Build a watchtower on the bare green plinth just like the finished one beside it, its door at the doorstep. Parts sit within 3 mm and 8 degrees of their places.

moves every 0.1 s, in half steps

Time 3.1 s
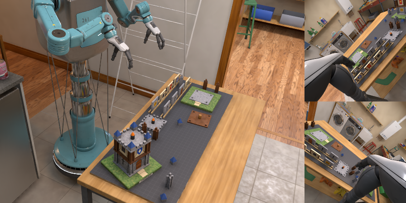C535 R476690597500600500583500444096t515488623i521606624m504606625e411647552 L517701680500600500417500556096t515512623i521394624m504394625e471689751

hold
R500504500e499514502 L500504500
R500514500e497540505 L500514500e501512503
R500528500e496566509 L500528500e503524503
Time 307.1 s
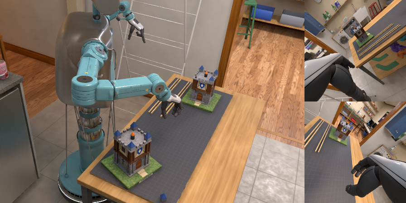C535 R537713517500600500587500549035t515522624i523572626m506572625e452658478 L492710716500600500405500531064t515508624i515400626m506457574e412703734

R493552382500516500500
R495552383500516500500
R495552383498516499500
R494552385498516499500
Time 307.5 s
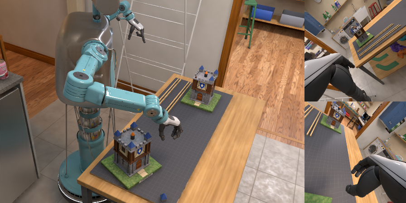C535 R535724492500600500592500538035t515522624i523572626m506572625e446655479 L492710716500600500405500531064t515508624i515400626m506457574e412703734

R493552382500518500500
R493552382500516500500
R494552385497516501500
R494558385497516501500
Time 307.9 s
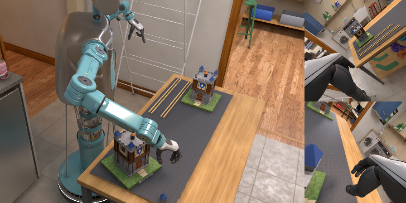C535 R533735468499600500596501527035t515522624i523572626m506572625e448658478 L492710716500600500405500531064t515508624i515400626m506457574e412703734

R494560385498516499500
R494558398498514499500
R496552419498512499500
R497534448
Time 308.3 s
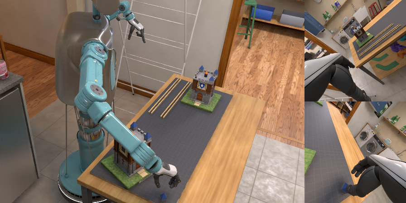C535 R532747448500600500598500518035t515522624i523572626m506572625e457666478 L492710716500600500405500531064t515508624i515400626m506457574e412703734

R499518473
R500506491497502501500
R499502497
hold
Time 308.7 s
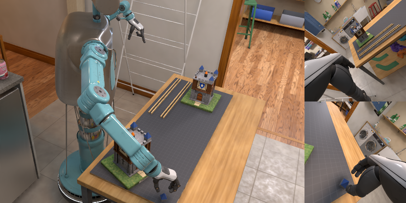C535 R532748446500600499599501517035t515522624i523572626m506572625e459668479 L492710716500600500405500531064t515508624i515400626m506457574e412703734

hold
R502512501503496499500
R502526501503494499500
R501534498
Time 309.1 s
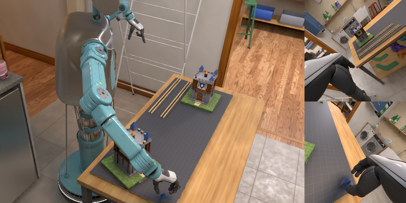C535 R532752446500600500598500519035t515522624i523572626m506572625e461670479 L492710716500600500405500531064t515508624i515400626m506457574e412703734

R500534500
R500534500
R500530500
R500522500
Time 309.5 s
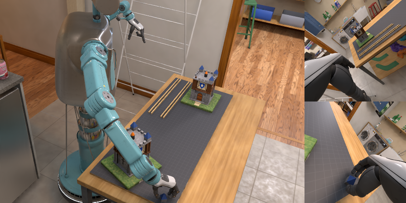C535 R532758446500600500598500519035t515522624i523572626m506572625e465674480 L492710716500600500405500531064t515508624i515400626m506457574e412703734

R498512499
hold
hold
R502500501
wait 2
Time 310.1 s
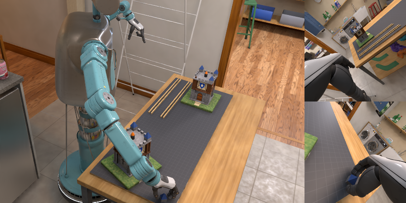C535 R532760446500600500598500519035t515522624i523572626m506572625e465675480 L492710716500600500405500531064t515508624i515400626m506457574e412703734

Rt500502500i500497500m500498500
Rt500505500i500494500m500496500
Rm500496500
Rt500504500i500494500m500496500
Rt500504500i500494500m500496500
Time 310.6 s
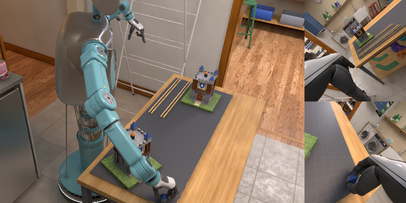C535 R532759446500600500598500519025t515526624i523566626m506567625e465675480 L492710716500600500405500531064t515508624i515400626m506457574e412703734

Rt500504500i500494500m500496500
Rt500499500i500499499m500496500
Rm500498500
Rt500505499i500496499
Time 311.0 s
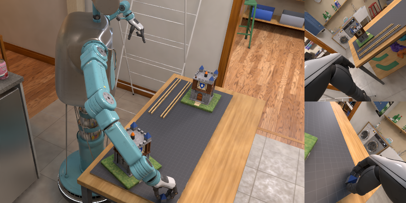C535 R532759446500600500598500519023t515526625i524563625m506564625e465675480 L492710716500600500405500531064t515508624i515400626m506457574e412703734

Rt501511498i500494499m500499499
Rt501513497i499493499m500497499
R500494504m500497498
R504484511500498500500i499493498m500496498
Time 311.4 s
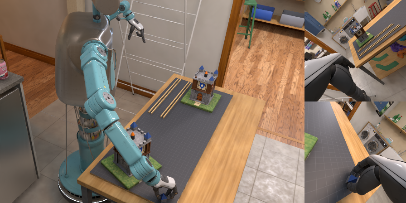C535 R532759446500600500598500519019t515529624i524562626m506564625e465675480 L492710716500600500405500531064t515508624i515400626m506457574e412703734

R510462531500494500500
R514442555500492500500m500496499
R518428576500490500500
R522422590501488498500
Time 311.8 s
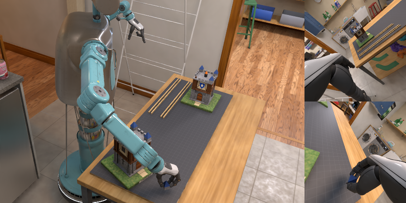C535 R535748457500600500597500524019t515528624i524561626m506564625e458666478 L492710716500600500405500531064t515508624i515400626m506457574e412703734

R526428600501486498500
R528440607502484501500
R529456615502482501500
R530468622502482501500
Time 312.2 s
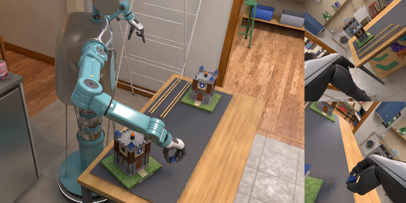C535 R541735479500600500594500535019t515528624i524561626m506564625e454661478 L492710716500600500405500531064t515508624i515400626m506457574e412703734

R533476625502482501500
R533478623500482500500
R532480623500482500500
R530480622502482501500
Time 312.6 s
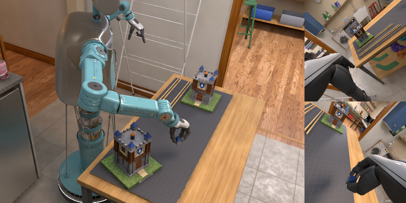C535 R548730505500600500588500547019t515528624i524561626m506564625e460665479 L492710716500600500405500531064t515508624i515400626m506457574e412703734

R530480622502484501500
R531480620501484498500t503511498i498493498
R532480621501482498500
R532478621502482501500
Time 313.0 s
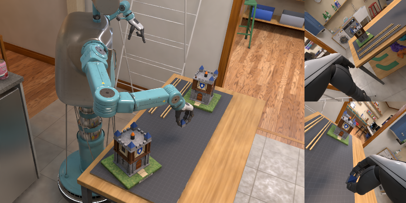C535 R555726531501600500581500558019t516528625i524561626m506563625e472673482 L492710716500600500405500531064t515508624i515400626m506457574e412703734

R530480622502482501500
R530480622500482500500
R531480620501482498500
R532480621501484498500
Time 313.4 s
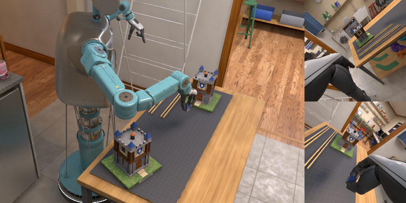C535 R562722556500600501573500568019t516528625i523562626m506563625e490681493 L492710716500600500405500531064t515508624i515400626m506457574e412703734

R530480622500484500500
R530478622500482500500
R532478623500482500500
R533480625501482498500
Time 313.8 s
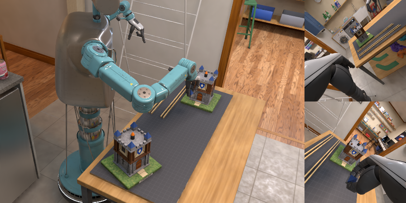C535 R568717582500600500564500577019t516528625i523562626m506563625e507684510 L492710716500600500405500531064t515508624i515400626m506457574e412703734

R533480625501482498500t501511497i499492498m500498500
R531480624501482498500e553480608
R530480622501482498500
R530484617501484498500
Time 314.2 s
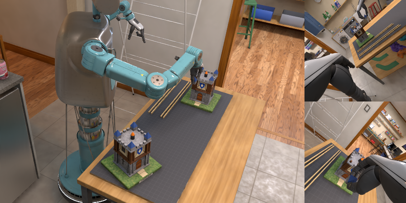C535 R575713608500600500553500585019t515528625i524561626m506563625e519681534 L492710716500600500405500531064t515508624i515400626m506457574e412703734

R527496605500486500500
R522506587501488498500
R513508557501492498500
R507506528501496498500
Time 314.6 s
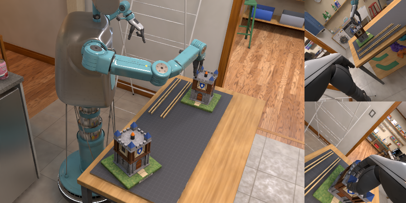C535 R580713627500600500545500589019t515528625i524561626m506563625e523678553 L492710716500600500405500531064t515508624i515400626m506457574e412703734

R505502509
hold
hold
hold
R500500500
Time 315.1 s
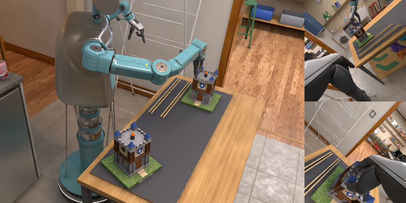C535 R581713628501600501545499589019t515528625i524561626m506563625e523678555 L492710716500600500405500531064t515508624i515400626m506457574e412703734

R502502501494506504500
R505504504490512508500
R505502504492510507500
R501504503
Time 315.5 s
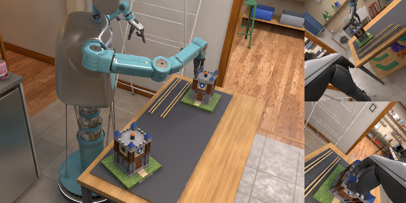C535 R581714629496600496550505587019t515528625i524561626m506563625e523676559 L492710716500600500405500531064t515508624i515400626m506457574e412703734

R501506498
R500508500
R500510500
R500510500
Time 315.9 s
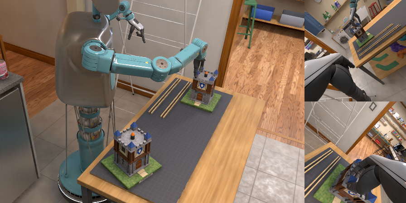C535 R581716628496600496550506586019t515528625i524561626m506563625e523676559 L492710716500600500405500531064t515508624i515400626m506457574e412703734

R500510500
R500512500
R500512500
R500510500
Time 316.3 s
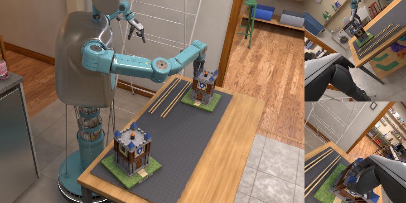C535 R581718628496600496550506586019t515528625i524561626m506563625e523678559 L492710716500600500405500531064t515508624i515400626m506457574e412703734

hold
R500506500
hold
hold
R500500500
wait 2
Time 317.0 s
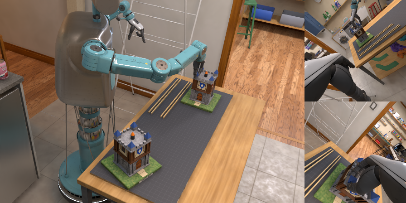C535 R581718628496600496550506586019t515528625i524560626m506563625e523678559 L492710716500600500405500531064t515508624i515400626m506457574e412703734

hold
Rt501508498i499496498m500499499
Rt500502500i500499500m500499500
Rt500499500i500501500m500501500
Rt500499500i500501500m500502500
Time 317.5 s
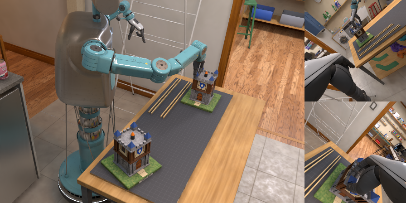C535 R581718628496600496550506586022t515526625i524561626m506563625e523678559 L492710716500600500405500531064t515508624i515400626m506457574e412703734

Rt500498500i500503500m500503500
Rt500498500i500504500m500503500
Rt501494499i500511500m500506500
Rt501496499i500513500
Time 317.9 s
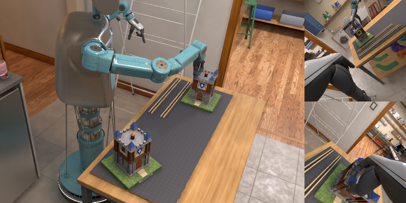C535 R581718628496600496550506586030t515522625i523565625m506569625e523678559 L492710716500600500405500531064t515508624i515400626m506457574e412703734

R502502501t500499499i500513500
Ri501511501
Rt500502500
Ri501509502
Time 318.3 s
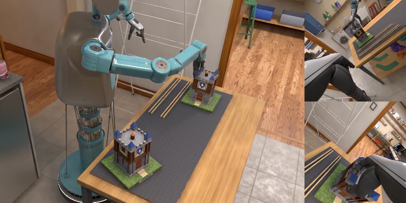C535 R581718628496600496550505587033t515522624i523569624m506571625e523678559 L492710716500600500405500531064t515508624i515400626m506457574e412703734

R502502501501500498500
R500496500504500495500i501510502
R497482497505502494500
R487450490504504495500
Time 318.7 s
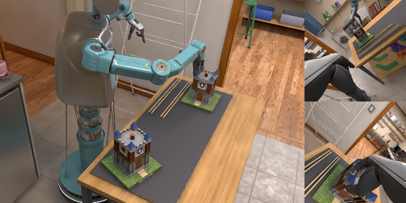C535 R581715628499600499550501586037t515523624i524578626m506571625e523678556 L492710716500600500405500531064t515508624i515400626m506457574e412703734

R472426474i500499500
R446436446500508500500i500494499
R425458424500512500500i500493499
R411478411500514500500
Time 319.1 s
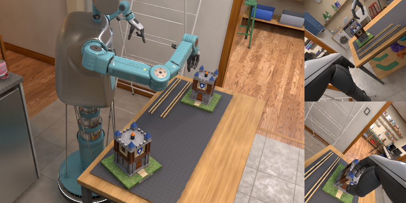C535 R568703616501600500556500583034t515523624i524572625m506571625e522677540 L492710716500600500405500531064t515508624i515400626m506457574e412703734

R408484409499512502500e467504386
R414490419498512504500
R430492432499510502500
R456496458501506503500
